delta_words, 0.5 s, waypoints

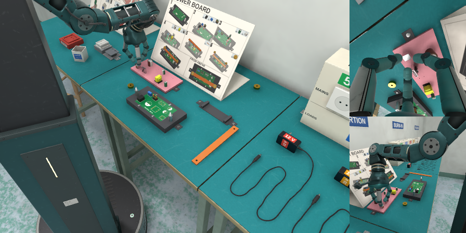R -171 701 1047, 0 100 0, 96 0 -28, 25, tips 0 -21 152, 18 10 153, -18 10 152. Base. Camera 754, -1 71 71, 100 2 0

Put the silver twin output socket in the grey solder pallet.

R down 25 away 1 cw 1 tipleft 1 open 1t500500500i499499500m501500500 B500500500
